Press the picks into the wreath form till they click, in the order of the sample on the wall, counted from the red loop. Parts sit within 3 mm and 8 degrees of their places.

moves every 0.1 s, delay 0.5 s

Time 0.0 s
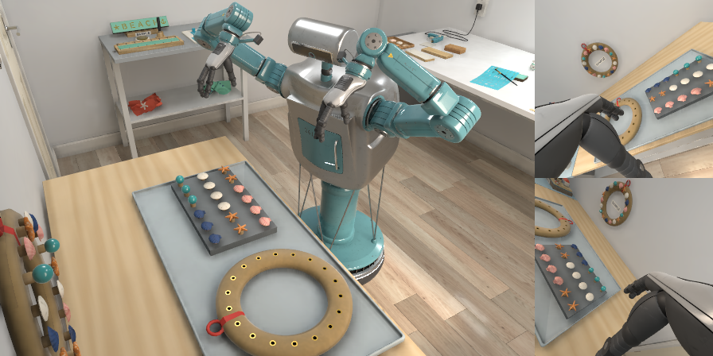C536 R464638564500600500429500430096t515488623i521606624m504606625e451618642 L543635493500600500571500570096t515512623i521394624m504394625e617626487

hold
R500498500 L500498500
R501494501e498500497 L501494501e497499498
R501489501e498498495 L501489501e495496498
R501485501e499493496 L501485501e496491499
R501481501e501488497 L501481501e497487501
R501477501499500501500e503486497 L501477501499500500500e496484502
R501477500e503486496 L500477501e495484502
R500478500e503485497 L500478500e497483502
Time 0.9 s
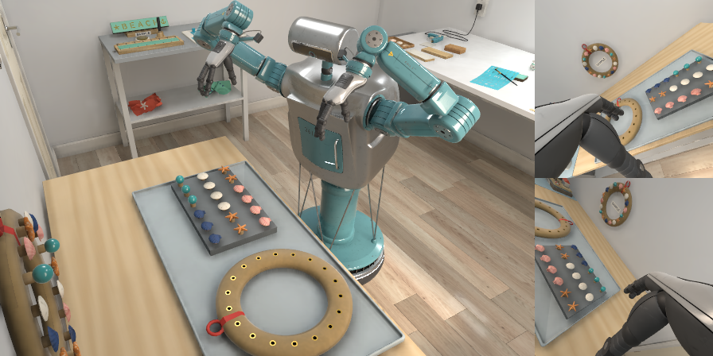C536 R465635565500600500429500430096t515488623i521606624m504606625e450618641 L543632493500600500571500570096t515512623i521394624m504394625e616625486

R500478500e504483499 L501478500e499482503
R500478500e504482500 L500479500500500501500e500482504
R500478500e505482499 L499478500e499481504
R500480500e504483499 L500479500e499482504
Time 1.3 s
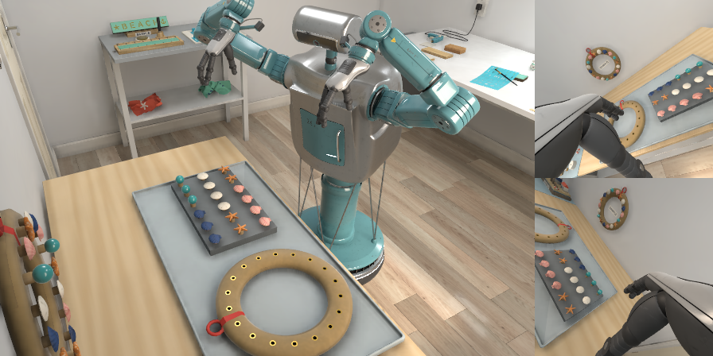C536 R465626565499600499429499430096t515488623i521606624m504606625e451612639 L544623493500600499571501570096t515512623i521394624m504394625e614619487

R500480500e504483500 L500479500e499482504
R500480500e504483500 L500481500e499482504
R500481500e504483500 L500481500e500482504
R500480500e504483500 L500480500e499482504
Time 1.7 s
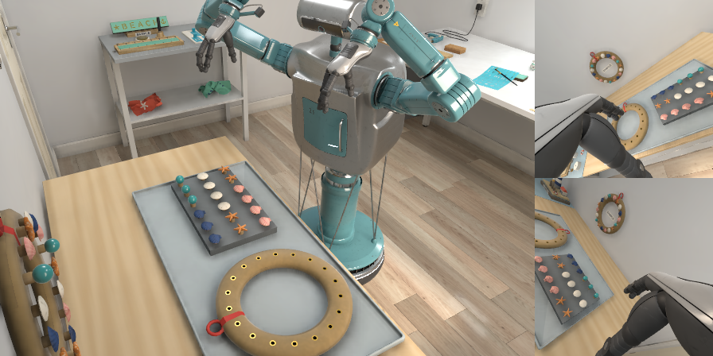C536 R465616565499600499429499430096t515488623i521606624m504606625e453604639 L544613493499600499571501570096t515512623i521394624m504394625e614611489

R500480500e504483499 L500480500e499482504
R499481500e504483500 L500481500e499482503
R500480500e504482500 L500480500e500481504
R500479500e504482499 L500480500e499481504
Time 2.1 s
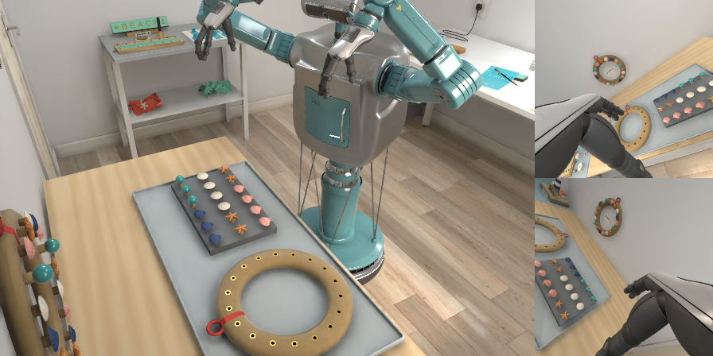C536 R465607565499600499429499430096t515488623i521606624m504606625e455597639 L544604493499600499571501570096t515512623i521394624m504394625e614603490

R500480499e504482499 L499480499e498481504
R499480499e504482499 L499480499e498481503
R499479500e504482498 L500479499e498481503
R500479500e504482499 L500479500500500500500e498480503
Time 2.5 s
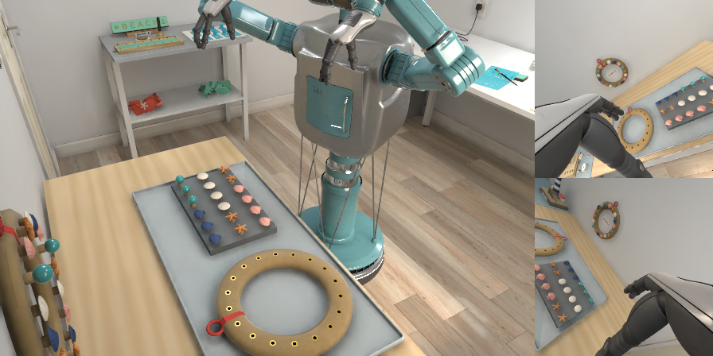C536 R465598565499600499429499430096t515488623i521606624m504606625e457590639 L544595493499600499571501570096t515512623i521394624m504394625e613595492

R500479499500500500500e504482498 L499479500e498480504
R499481499e504484498 L499480499e497482503
R499482499e503486497 L499482499e497485502
R499482500e503486497 L499483500e497485502
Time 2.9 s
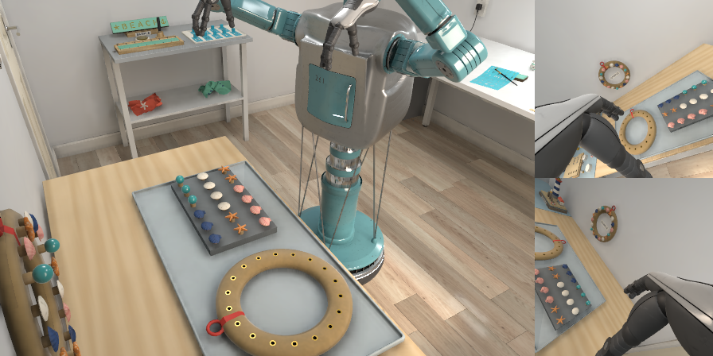C536 R465589565499600499429499430096t515488623i521606624m504606625e458582638 L544586493499600499571501570096t515512623i521394624m504394625e613587493

R500484500501500500500e502487497 L500484500500500499500e497486502
R500488500e501490498 L500488499e498489501
R499493499e500496497 L499493499e497495500
R499498499e500502496 Le496501499
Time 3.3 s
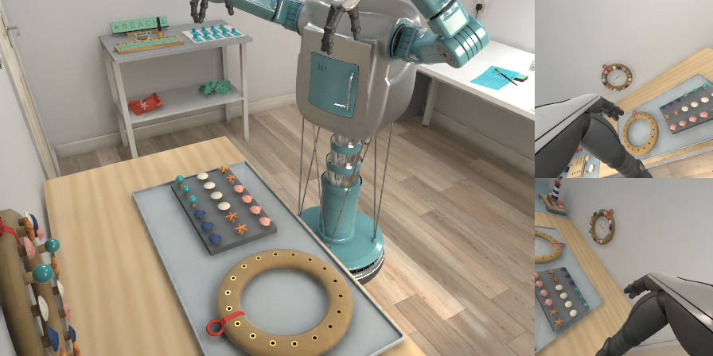C536 R465581565500600499429499430096t515488623i521606624m504606625e460575637 L543578493499600500571501570096t515512623i521394624m504394625e612579495

hold
L500499499
hold
hold
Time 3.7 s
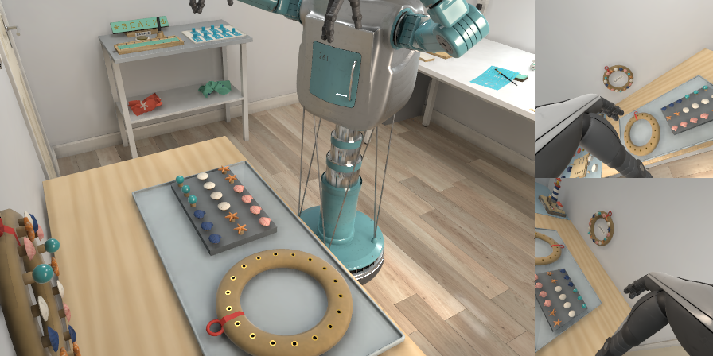C536 R464575565500600500429500430096t515488623i521606624m504606625e461571636 L543572493500600500571500570096t515512623i521394624m504394625e611574495

B501501499
B505506492
B514514480
B525524467
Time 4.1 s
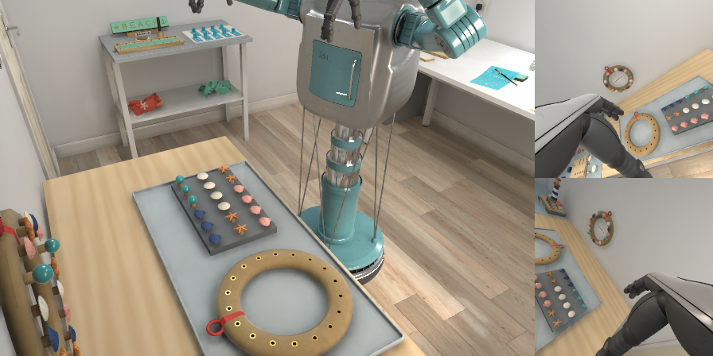C536 R464575564500600500429500430096t515488623i521606624m504606625e460571635 L543572492500600500571500570096t515512623i521394624m504394625e610575495

L499502496501500500500 B534532456
B540538448
L499500499 B542540444
B541539445
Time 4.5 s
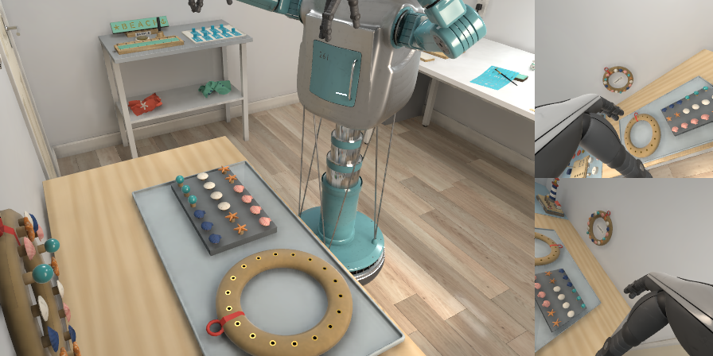C536 R463575565499600500427500432096t515488623i521606624m504606625e461571635 L540572491500600499573500568096t515512623i521394624m504394625e606575490

B538535449
B532530457
B523522469
B513513482
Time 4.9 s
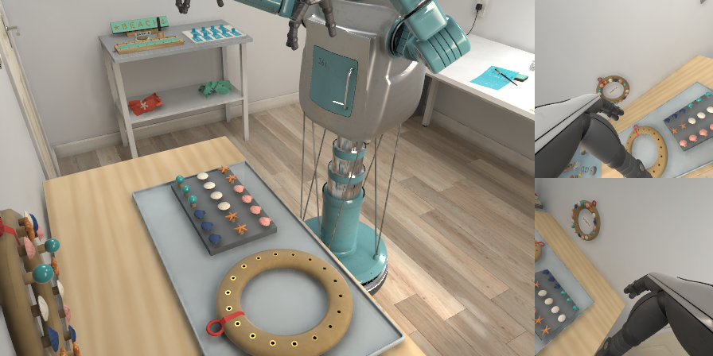C536 R454575559500600500417500444096t515488623i521606624m504606625e463571630 L518572474500600500583500556096t515512623i521394624m504394625e584575465

hold
hold
hold
hold
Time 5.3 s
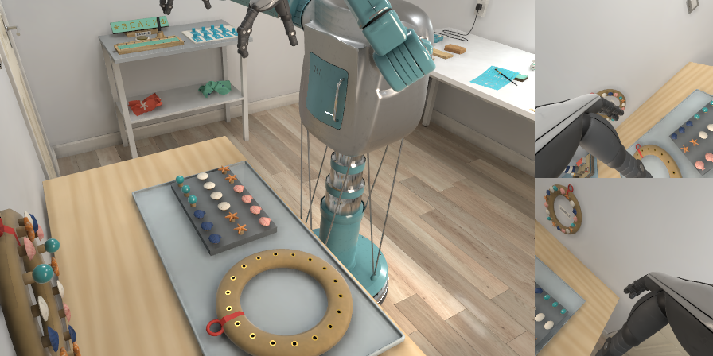C536 R445575557500600501410500456096t515488623i521606624m504606625e464571626 L497573464500600500590499544096t515512623i521394624m504394625e562575446

hold
hold
hold
hold
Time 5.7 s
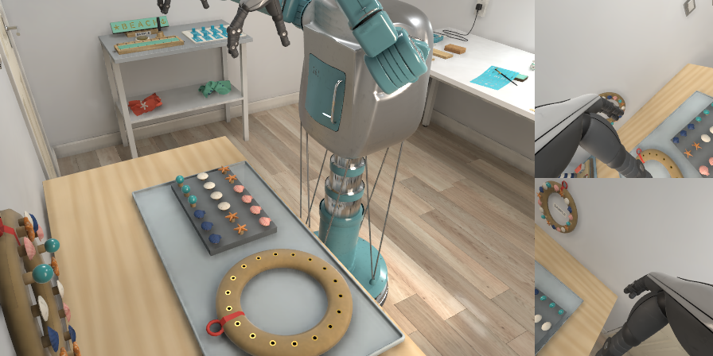C536 R445575558500600500410500457096t515488623i521606624m504606625e465571626 L497572464500600500590500543096t515512623i521394624m504394625e561575445

Li499500500m500504500
Li498500500m500524497
Li496500500m501550480
Li495500500m502555456
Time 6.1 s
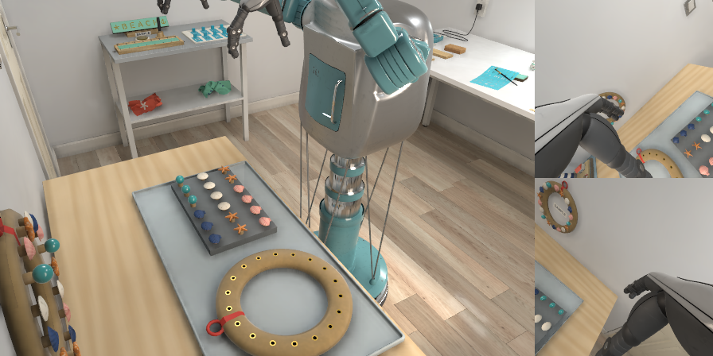C536 R445575558500600500410500457096t515488623i521606624m504606625e465571626 L497572464500600500590500543096t515512623i521394624m504394625e561575445

Lm501534457
Lm501512473
Lm501503492
Lm501501495
L500501500t500499501i500503501
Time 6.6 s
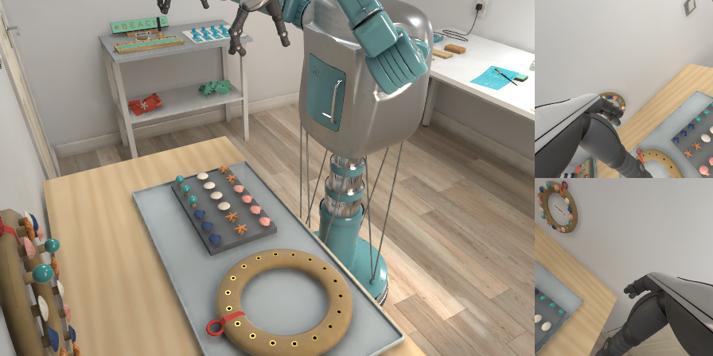C536 R445575557500600500410500457096t515488623i521606624m504606625e465571626 L496572464500600500590500543083t515512623i518395624m505433614e560575445

L498508500500501500500t500493501i500508501m500500497e504501498
L496517501500502500500t500488502i500513501e510504495
L494527502500503500500t500486501e514507493
L493536502500504500500i500505498e514513492
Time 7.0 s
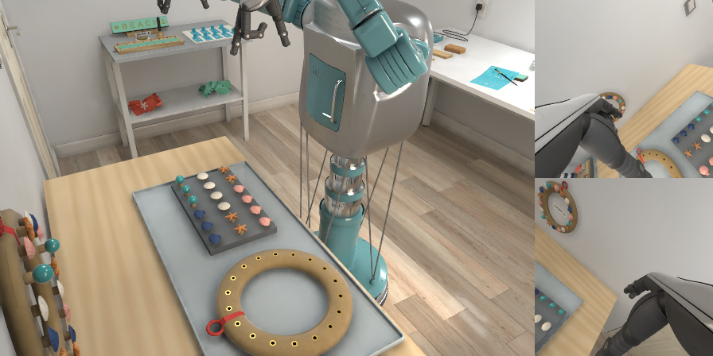C536 R445575557500600500410500457096t515488623i521606624m504606625e465571626 L496572464500600500590500543071t515512623i515396624m506456578e560575445

L491544502500505501500i500506490e513521491
L490550502500506501500t500498497i500510483e511525491
L490552502500507500500t500494493i501510484e510527493
L491553502500507500500t500489484i501509490e507529495
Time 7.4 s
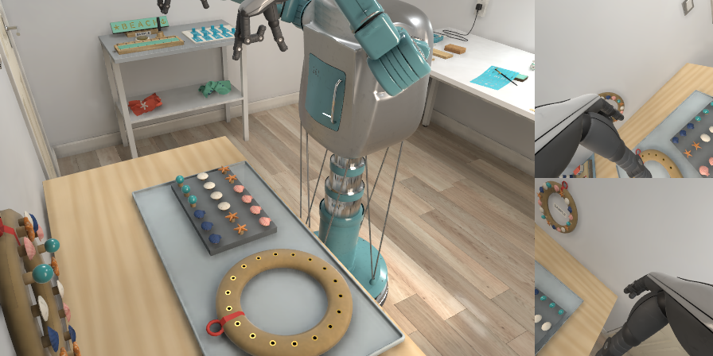C536 R445575557500600500410500457096t515488623i521606624m504606625e465571626 L495577464500600500591500541057t515504624i515408627m506456575e564577443

L491553503501507500500t500490484i501510497
L492554503501506500500t500490488i500506499
L492554502500506501500t501490495i501505500
L492553502500507501500t501494500i500501500
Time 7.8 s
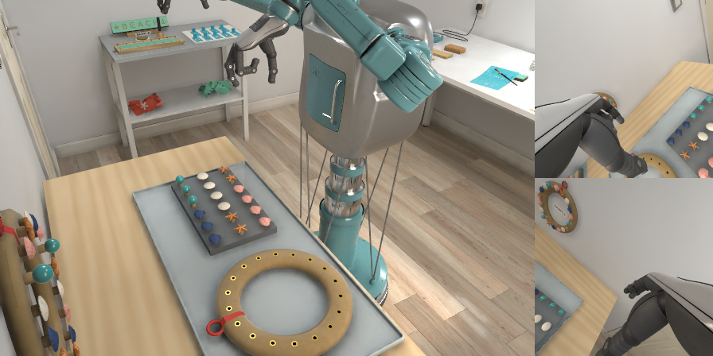C536 R445575557500600500410500457096t515488623i521606624m504606625e465571625 L491597465500600500594500534042t516495624i516420613m506456575e569587439

L493553501500507501500t500495499i501508498m500500498
L494554501500507500500t500501500i500501500m500500499
L494554501500507500500t501498500
L494554502500507501500t501497499i501502499e504518502
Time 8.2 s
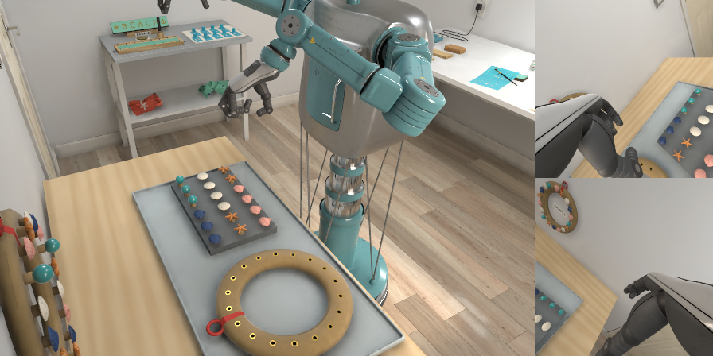C536 R445575557500600500410500457096t515488623i521606624m504606625e465571626 L488621466500600500597500525024t516482607i517430607m506456575e572598438

L495554502500507501500t500500499i500499501m500500501e503517503
L496553501500507501500t500499500e501518504
L497554501500507500500i499498501
L498554500500507500500
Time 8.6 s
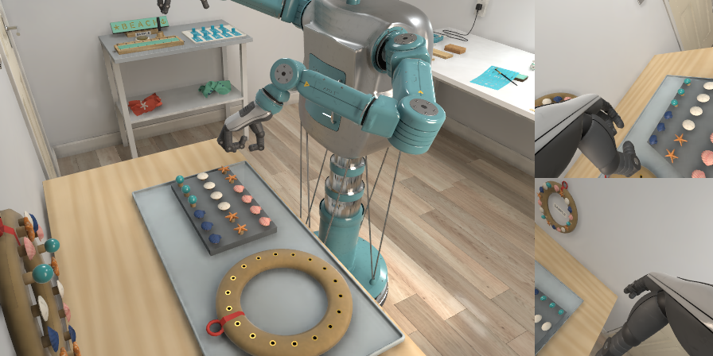C536 R445575557500600500410500457096t515488623i521606624m504606625e465571626 L485644467500600500599500514017t516477606i517434607m506456573e574608439

L498549500500507501500
L499543500500506501500
L500533500499505501500
L500524500499503500500
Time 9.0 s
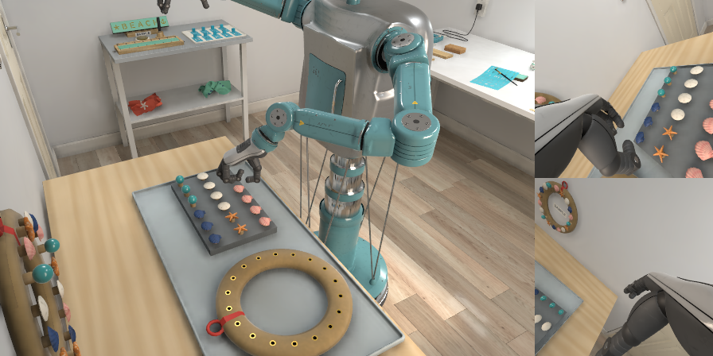C536 R445575557500600500410500457096t515488623i521606624m504606625e465571626 L482667468499600500600501503016t517475606i517432608m506456574e574616440

L500513500500502500500
hold
hold
hold
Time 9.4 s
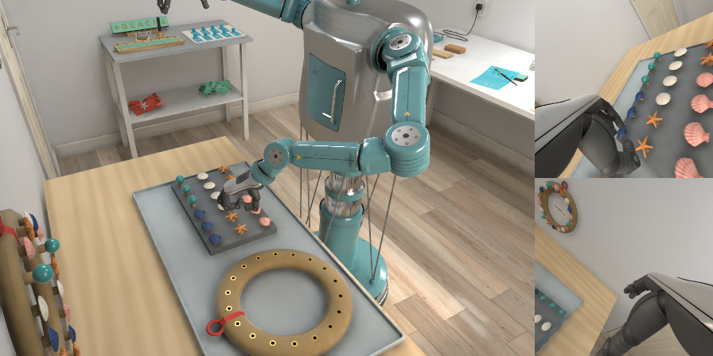C536 R445575557500600500410500457096t515488623i521606624m504606625e465571626 L482688468499600500600501493015t517474607i517432608m506456574e573624443

L500506500
L501512501500499500500
L501514501
L500513500
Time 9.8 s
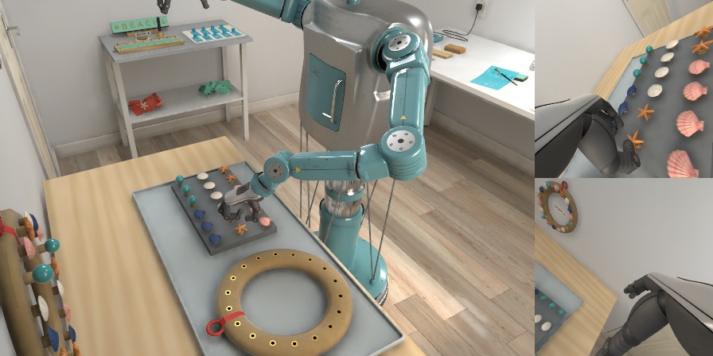C536 R445575557500600500410500457096t515488623i521606624m504606625e465571626 L482693468498600500600502491015t517474607i517432608m506456574e573625444

L500511500
L500507500
L500503500
hold
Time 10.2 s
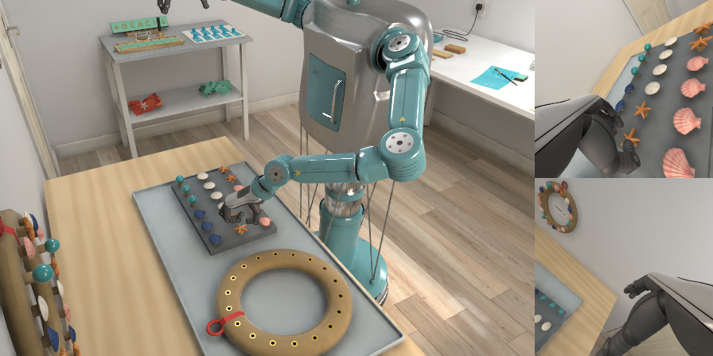C536 R445575557500600500410500457096t515488623i521606624m504606625e465571626 L482697468498600500600502491015t517474607i517432608m506456574e573627445

hold
Lt500497500i500503500
Lt501495500i501505500
Li501505500
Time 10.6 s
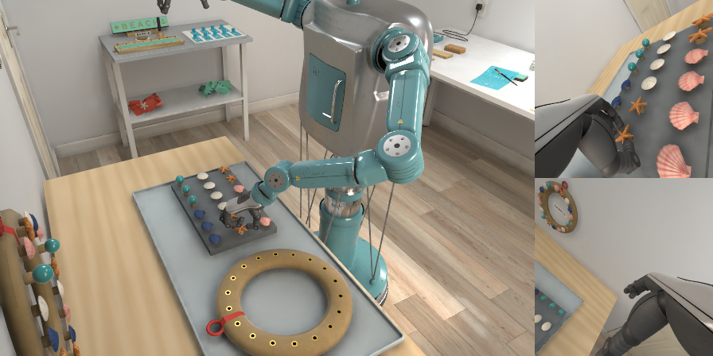C536 R445575557500600500410500457096t515488623i521606624m504606625e465571626 L482700468498600500600502491015t517474607i517432608m506456574e572628445

Lt500497500i500505500
Li501505500
Lt500498500i501505500
Lt500498500i501505500
Lt500500499i500501500
L500501500t500498498i500503498m500500499
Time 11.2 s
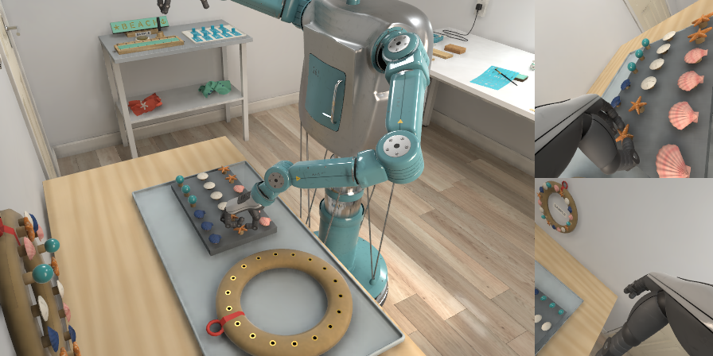C536 R445575557500600500410500457096t515488623i521606624m504606625e465571626 L482700468498600500600502491008t518470607i518437608m506456574e572628446

Lt501495497i501505496m500500497
Lt501493497i501506496
L500498500t501497498i501505497m500500497
L500496500t500497498m500500497
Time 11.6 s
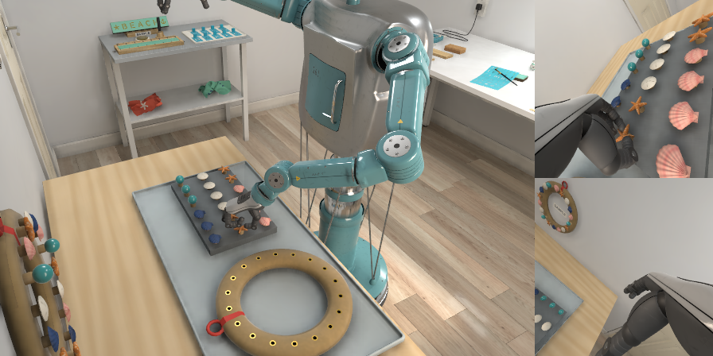C536 R445575557500600500410500457096t515488623i521606624m504606625e465571626 L482700468498600500600502492005t517469607i519441609m506456574e572628445

L500492500m500500497
L500489500m500500497
L500485500
L500483500i501506497m500500497e500489495
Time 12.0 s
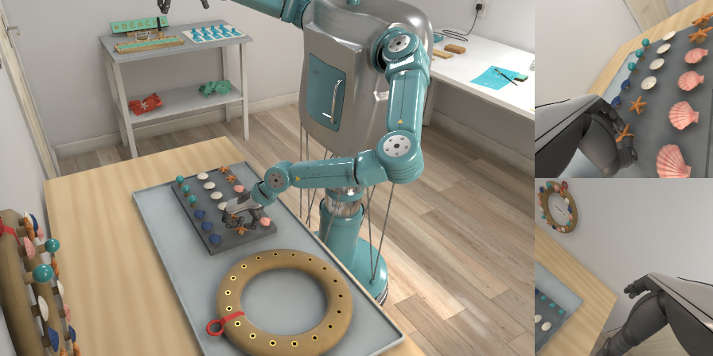C536 R445575557500600500410500457096t515488623i521606624m504606625e465571626 L482700468498600500600502492005t518468606i518441608m506456572e572628445

L500489500m500500497
L500496500t500496498m500500497
Lm500499497
hold
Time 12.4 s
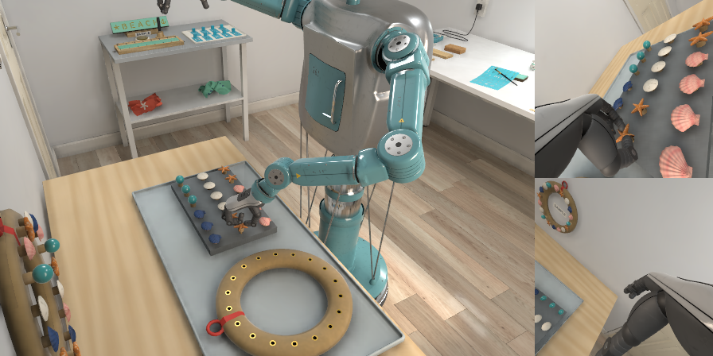C536 R445575557500600500410500457096t515488623i521606624m504606625e465571626 L482696468498600500600502491005t518468607i518441608m506456568e573626444

L499499499t500494497i501508496
L499494494500498500500
L499489487500495500500
L499489476500492500500i502508496
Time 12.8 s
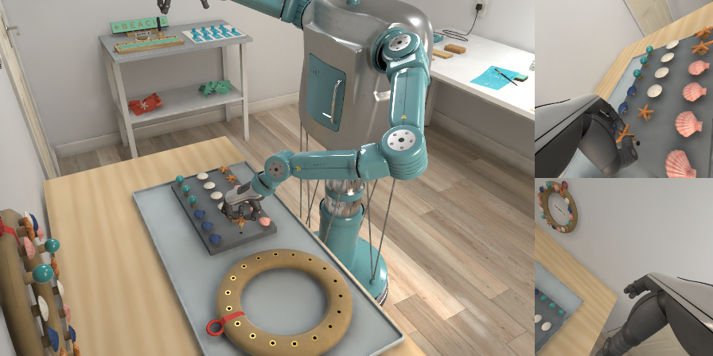C536 R445575557500600500410500457096t515488623i521606624m504606625e465571626 L482692468498600500600502492005t518468607i518441608m506456564e573624443

L498493466500489500500
L498497457500487500500
L497499452500485500500t500493496
L497500450500485500500t500495497i501506497
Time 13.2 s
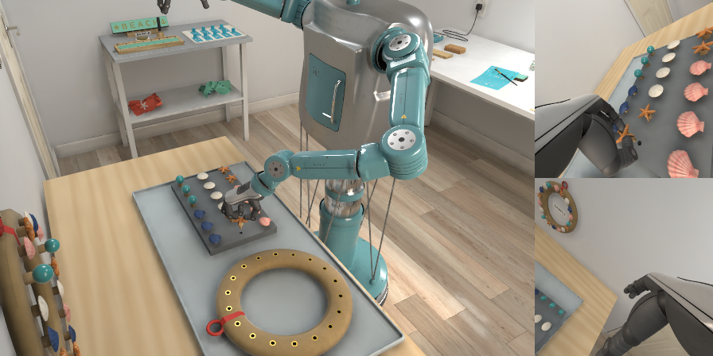C536 R445575557500600500410500457096t515488623i521606624m504606625e465571626 L482690466498600500600502494005t518468607i518441608m506455563e574623443

L497500450499485499500t500497498i500505498
L497500450499485499500m500500501
L497500450499485500500t500496497i501506497
L497500450499484500500t500497498i501505498
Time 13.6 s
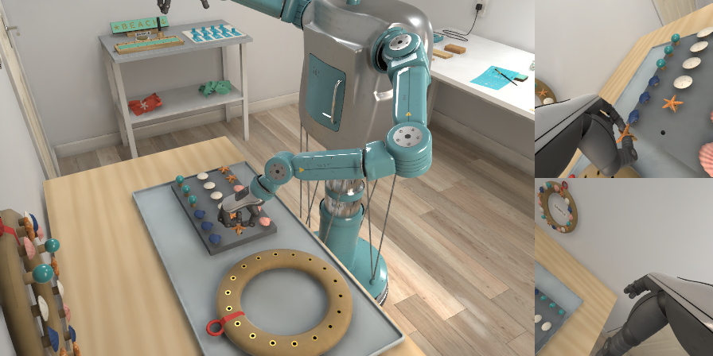C536 R445575557500600500410500457096t515488623i521606624m504606625e465571626 L481688451498600500599502511005t518468607i519441608m506455563e575621442

L497500451499485500500i501506497e483498504
L497501456500486500500t500496498e481498505
L498503462499488500500t500495497i501507496e480500506
L499508474499492500500t500494497i501508496m500500499
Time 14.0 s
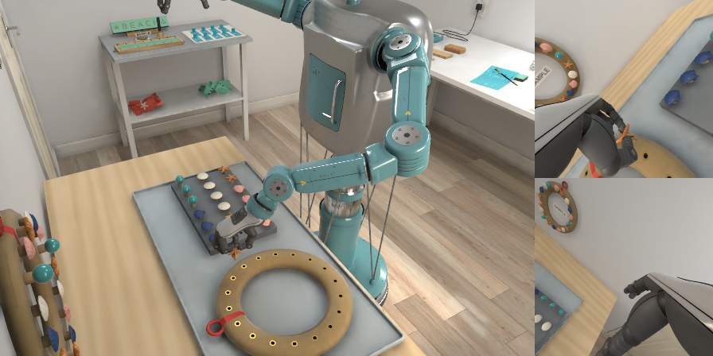C536 R445575557500600500410500457096t515488623i521606624m504606625e465571626 L479688429499600500594501533005t518468607i518441608m506455563e572621443

L499510485499495500500t500493496
L500507494t500494497
L500503499t500497498i501506497
L500501500i501505498m500500501
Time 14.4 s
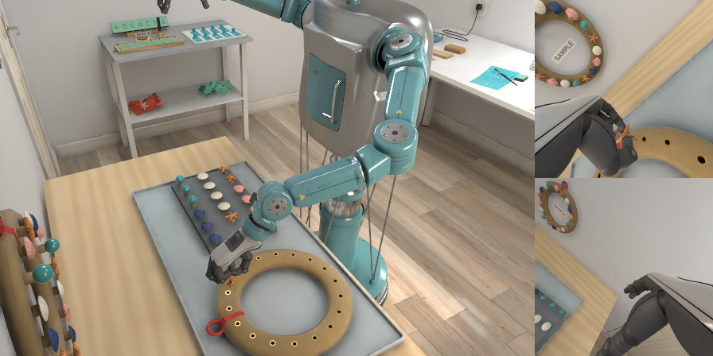C536 R445575557500600500410500457096t515488623i521606624m504606625e465571626 L478688409500600500585500553005t518468607i518441608m506455564e564621445

hold
Lm500500502
L500504499
L500508499
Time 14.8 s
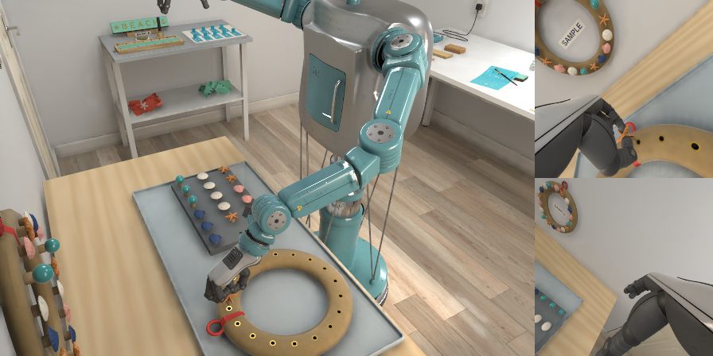C536 R445575557500600500410500457096t515488623i521606624m504606625e465571626 L478691403500600499581501558005t517468607i518441608m506455563e561622447

L499510499
L499509500
L499509500
L500510500
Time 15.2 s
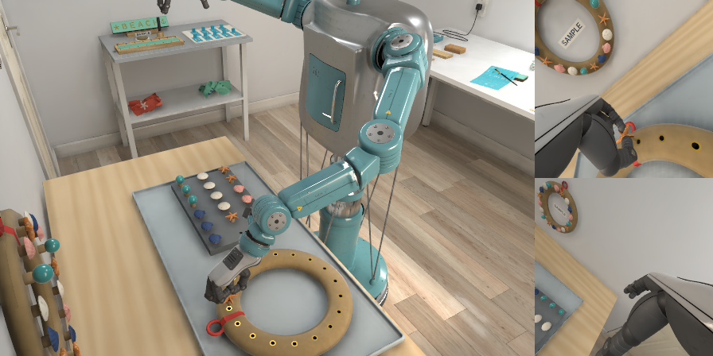C536 R445575557500600500410500457096t515488623i521606624m504606625e465571626 L478692403500600499581501558005t517468607i518441609m506455564e560622447

L501512501
L502513501i501505497
L503512500t500496498i501506497
Lt500495498m500500499
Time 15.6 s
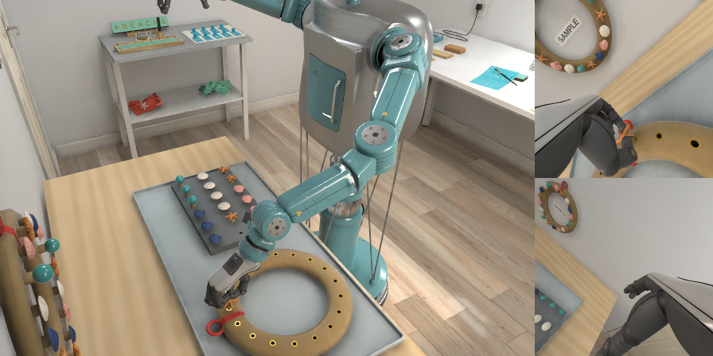C536 R445575557500600500410500457096t515488623i521606624m504606625e465571626 L478696402500600499581501558005t517468607i518441609m506455565e558624449

Li501507497m500500498
Lt501494497i502508497
L502510499t500495498i501506498
L501505500t500498499i500502499m500500501
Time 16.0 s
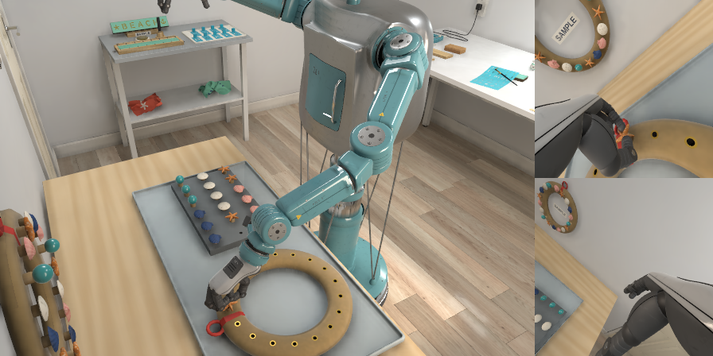C536 R446575558500600500410500457096t515488623i521606624m504606625e465571626 L477698403499600498581502558005t518468606i518441608m506455565e557626450

L500501500t500501500i499500500
L499500500t500502500i500499500
Lt500503501i500498500
Lt500503500i500497500
L500499500t499506501i499493500m500500502
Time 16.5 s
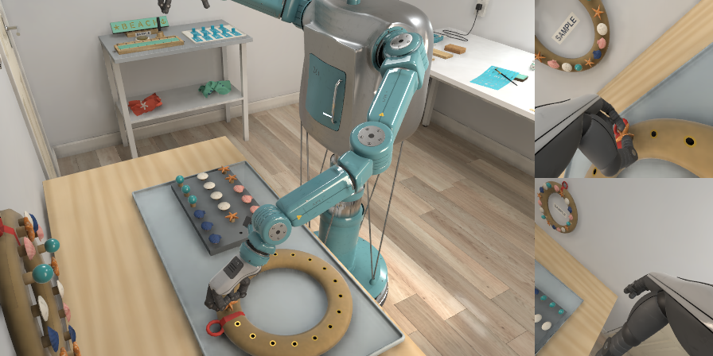C536 R446575558500600500410500457096t515488623i521606624m504606625e465571626 L477698403499600498581502558005t518468606i518440608m506455563e557626450

L500497500t498510500i498488500m500501505
L500494500t499509500i499488500m500500506
L500489504500501500500i499492500m500500506
L500486509500502500500m500501505
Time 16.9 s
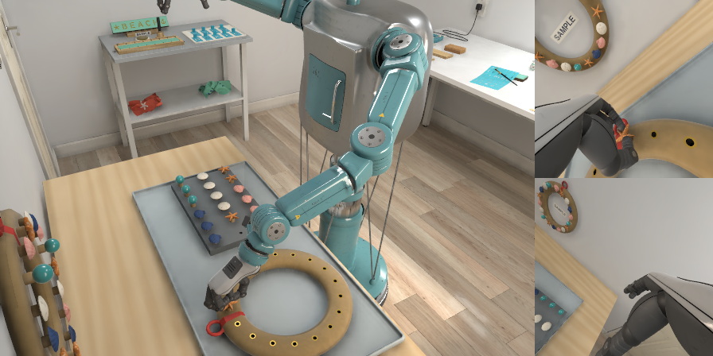C536 R445575557500600500410500457096t515488623i521606624m504606625e465571626 L477698403500600498581501558008t518470607i518439608m506455564e557625450

L498488521500505500500
L496492533501508500500
L495497544501509500500m500500501
L495499550500510500500e511499496
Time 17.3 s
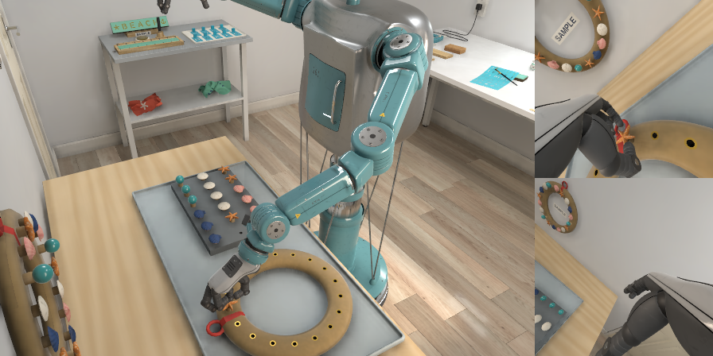C536 R445575557500600500410500457096t515488623i521606624m504606625e465571626 L477696403500600498582501558024t516480607i517427608m506456569e559624448

L495500552500511500500e508499497
L495500552501512500500e504501499
L495501552501511500500
L494500552501511500500
